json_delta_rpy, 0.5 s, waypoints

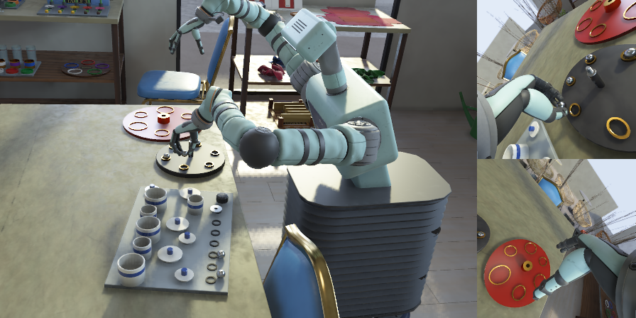R 556 -336 274, 0 0 -100, 100 0 0, 81, tips 13 -10 103, 18 89 104, 3 90 105. L 581 4 75, -1 0 -100, -92 38 1, 13, tips 13 -27 104, 18 -53 105, 3 -52 105. Base. Camera 676 1303 765, -17 -86 -48, -99 16 7

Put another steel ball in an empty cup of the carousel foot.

{"right": {"position": {"x": 0.3, "y": 0.9, "z": -0.1}}, "left": {"position": {"x": 1.4, "y": -3.4, "z": -18.0}, "rotation": {"roll": -0.2, "pitch": -0.4, "yaw": -0.3}, "grip": 0.00, "thumb": {"thumb_x": 0.7, "thumb_y": -9.5, "thumb_z": -2.7}, "index": {"index_x": -0.6, "index_y": 4.5, "index_z": -1.0}, "middle": {"middle_x": 1.0, "middle_y": 4.0, "middle_z": -2.0}}}
